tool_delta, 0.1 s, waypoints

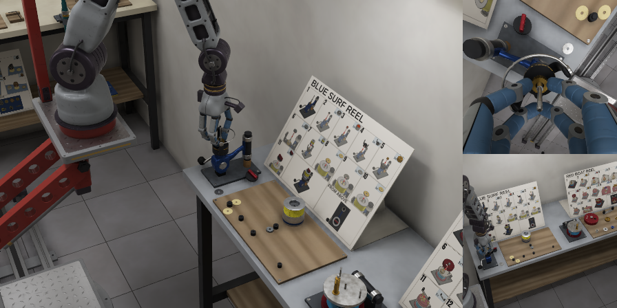R -36 983 1480, 0 100 0, -51 0 -86, 16, tips 18 -16 146, 18 16 146, -18 4 146, -18 -6 146. Base. Camera 1105, 1 58 82, 100 -1 0

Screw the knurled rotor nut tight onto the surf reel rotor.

R505489501500500582486t500515493i500477490m500478488r500520489 B500500500
